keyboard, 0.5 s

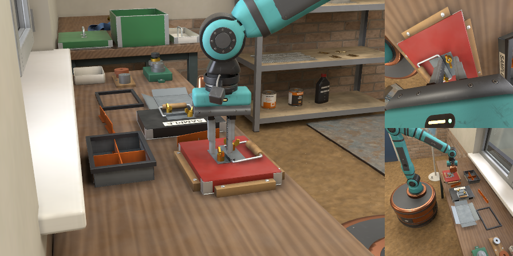R 53 358 884, 0 100 0, -100 0 -8, 24. Camera 421, 0 34 94, 100 1 0

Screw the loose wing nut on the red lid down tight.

> r72
